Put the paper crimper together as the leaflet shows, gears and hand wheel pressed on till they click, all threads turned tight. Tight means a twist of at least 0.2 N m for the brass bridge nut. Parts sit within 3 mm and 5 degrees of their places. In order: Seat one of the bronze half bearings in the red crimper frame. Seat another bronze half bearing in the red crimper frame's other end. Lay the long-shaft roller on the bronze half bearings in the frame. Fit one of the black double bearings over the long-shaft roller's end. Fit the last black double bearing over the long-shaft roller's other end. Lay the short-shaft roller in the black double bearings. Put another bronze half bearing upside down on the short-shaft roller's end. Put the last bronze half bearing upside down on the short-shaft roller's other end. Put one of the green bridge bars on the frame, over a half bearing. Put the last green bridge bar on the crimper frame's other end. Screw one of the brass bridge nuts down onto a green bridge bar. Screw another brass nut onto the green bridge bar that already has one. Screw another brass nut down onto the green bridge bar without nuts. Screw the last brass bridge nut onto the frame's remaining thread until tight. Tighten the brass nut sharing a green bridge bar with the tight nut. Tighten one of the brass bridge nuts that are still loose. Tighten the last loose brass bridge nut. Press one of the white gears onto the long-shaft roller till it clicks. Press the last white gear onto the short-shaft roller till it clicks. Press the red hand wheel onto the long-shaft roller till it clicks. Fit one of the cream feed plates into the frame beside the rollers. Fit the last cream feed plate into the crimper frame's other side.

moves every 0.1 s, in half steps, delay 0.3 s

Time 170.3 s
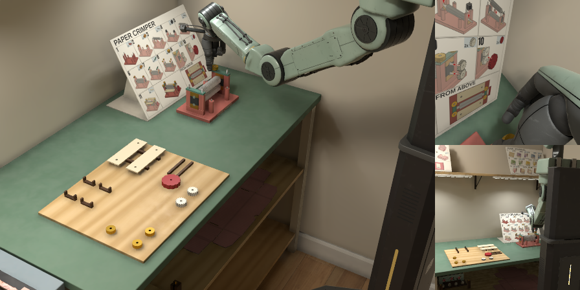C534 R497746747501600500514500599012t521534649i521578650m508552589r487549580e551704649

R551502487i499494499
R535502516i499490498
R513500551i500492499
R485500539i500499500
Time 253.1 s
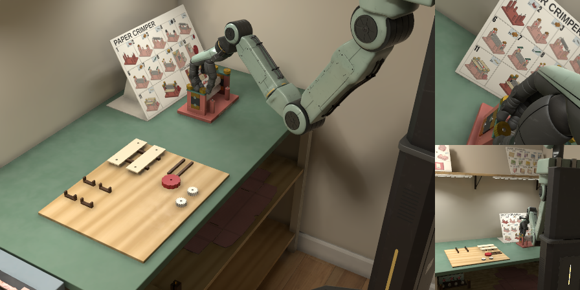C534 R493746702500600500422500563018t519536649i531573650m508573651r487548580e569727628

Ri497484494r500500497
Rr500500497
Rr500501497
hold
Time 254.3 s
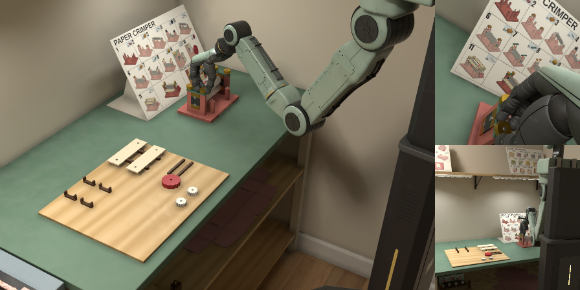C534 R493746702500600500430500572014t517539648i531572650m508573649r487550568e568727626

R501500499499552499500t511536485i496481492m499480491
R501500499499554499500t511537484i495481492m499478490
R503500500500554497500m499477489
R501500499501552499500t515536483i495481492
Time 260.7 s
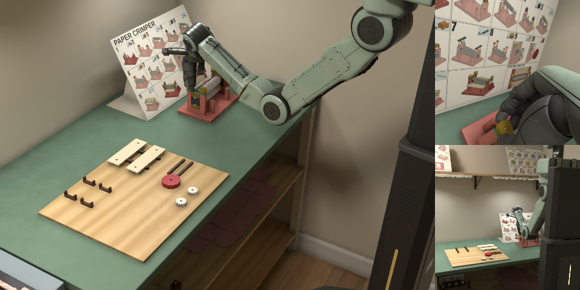C534 R482746708499600500505500600013t514540648i532572650m508574650r487550570e550717628

R499500499499548499500
R497500497499548499500
R496500499499548499500t514536484
R497500500499548499500
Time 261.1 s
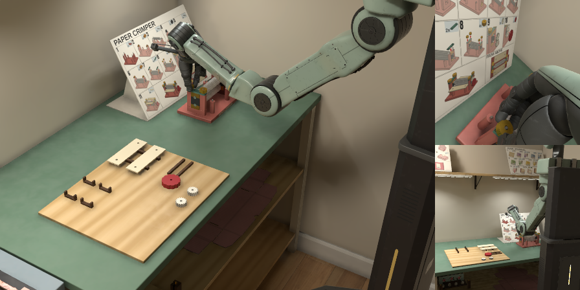C534 R481746708499600500539500592012t514541647i534570650m508573649r487551567e542710630

R497500500500544500500
R497500497500528500500t517536484i493481492
R499498499499508499500t514528489i495486494m499484493
R500500497497490500500t506509498i498495499m500494498
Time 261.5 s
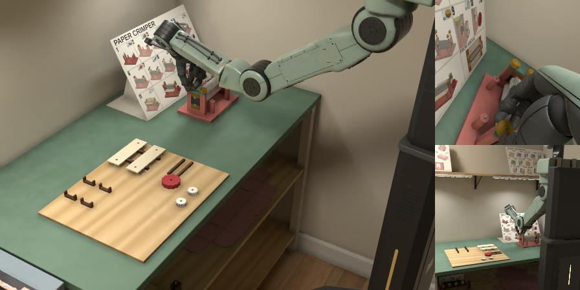C534 R481747708500600500568500573011t512541647i534569649m508574650r487551567e534700634

R501500499499480501500t501500500i501500500m500499500
R503500500500474500500t501499500i500501500m501500500
R503500500500470500500t501499500
R501500501499472501500i500501500m500501500
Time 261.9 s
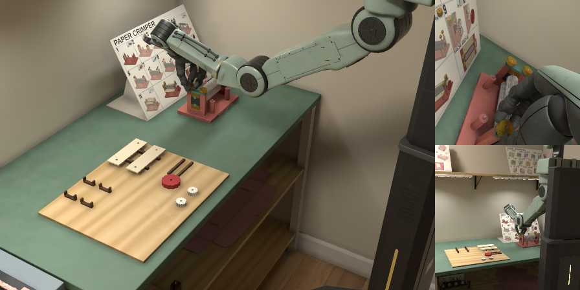C534 R481746708500600500565500576013t512540647i534571650m508575650r487551567e535701634

R501500501500476500500t500498499i500502499m499503499
R501500501500476500500t502493500i500508499m499507499r500499504
R501498501500474500500t505492501i499510500m500508500r500497507
R503498500500456500500t506495501i497507500m501504500r500498509
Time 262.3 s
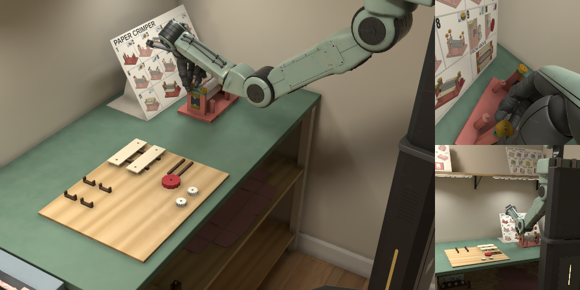C534 R481746708500600500549500587017t513538648i535572650m508576650r487551567e539706632

R501496499499436501500i497502501m501499501r500499507
R501498499499426501500t502501500r500500505
R501498501501424501500m500498500r500500503
R501502501501428501500i499499500
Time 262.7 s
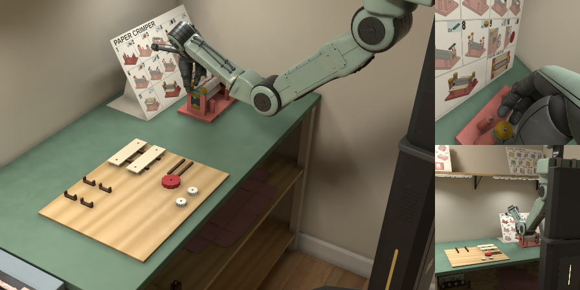C534 R482746708501600500522500598032t518531648i533581649m508583650r487549575e544712630

R500504500500436503500r500500501
R500504500499460501500
R500502500499484501500i500499500m500499500
Rt501503500i500495500m500496500
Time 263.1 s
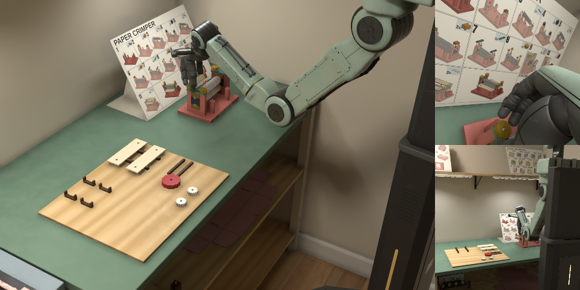C534 R482746708501600500462500592029t519532648i531580650m508580650r487549579e557721629

Ri500495500m500495500
R500500500t501503501i500495500m500495500
Rt500503501i500494500m500495500
Rt500503500i500497500m500495500
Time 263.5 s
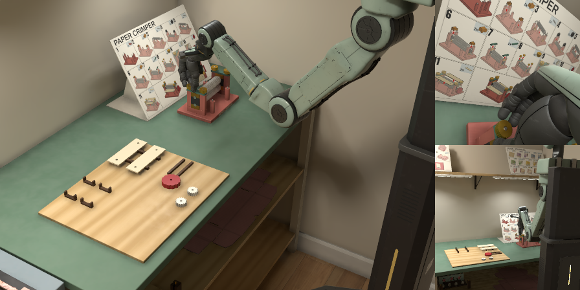C534 R482746708500600500455500589024t519534648i531577650m508577650r487549579e558721629

Rt500506500i500500499m500499500
Rt500506499i499496499m500498499
Rt502521494i498488497m499491496r500500498
Rt504533486i497480493m499483492r500500496
Rt505539482i497478491m499481490
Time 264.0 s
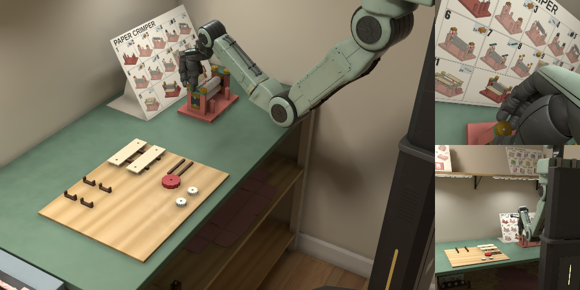C534 R482746709500600500455500590019t520536649i531574650m508574650r487549579e558721629

Rt504538483m499482491r500500497
R500500500500502500500t504538483i496479492m499481491r500500497
R500500500500516500500r500500497
R500500500500534500500r500501497
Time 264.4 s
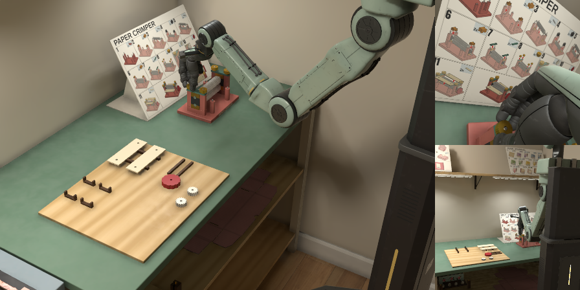C534 R482746708500600500455500590014t520539648i532572650m508572649r487549576e558721629

R500500497500544500500t505538483r500501497
R500500497501548499500
R500500497501548499500t509537483m498478489r500501497
R501500496500548500500
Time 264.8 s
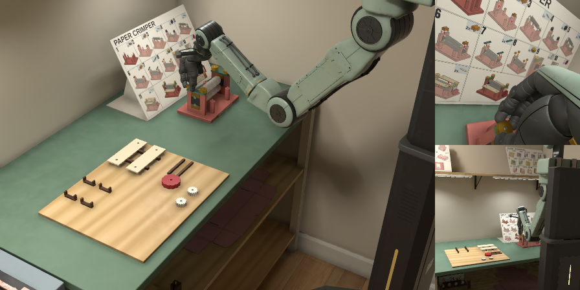C534 R482746708500600499472500596013t517539648i533570650m509574650r487549572e555720628

R503500497499548499500t514537484i494484493m497476488r500501498
R501500496499548499500
R500500497499548499500t517536484i494481492r500501499
R501498499499548499500m503479490
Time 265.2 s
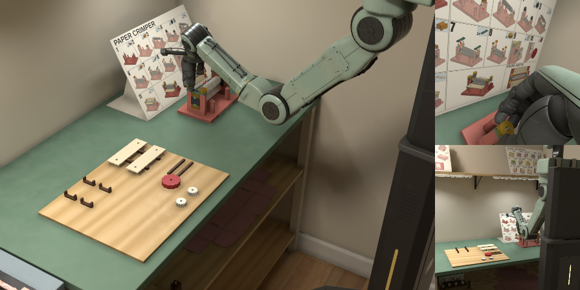C534 R481746708499600500508500600012t512541647i533569649m509575650r487551569e548716628

R501498499499548499500
R500498500499548499500t519534485i494478491m503482491
R494498500500548500500i494475489
R492498500500546500500t520535484
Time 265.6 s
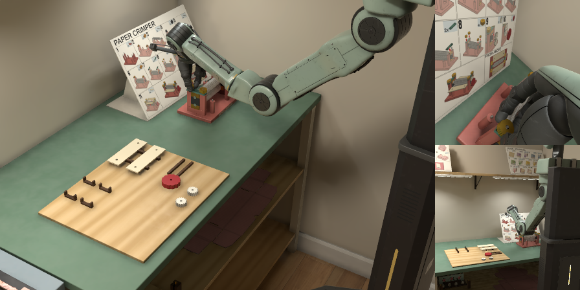C534 R481747708500600500538500593009t511543647i533571650m504571649r487551568e542711630

R493498498497530500500
R494498497497512500500t520531488i494480492m499483492
R496498499499496501500t510513497i497492498m500491497
R496498499499482501500t501500500i499501500m500499499
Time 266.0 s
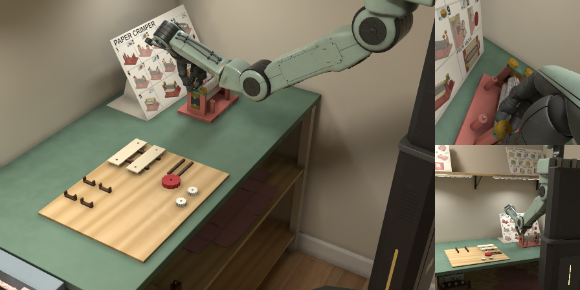C534 R482747708501600501569499572010t508543646i534570650m507573650r487552568e534699635

R497498500499474501500t500499500i500501500
R499498501499470501500t500499500m500501499
R500498503499472501500t501499500i500500499m500501500
R501500501499476501500t501498500i499501499m500502500
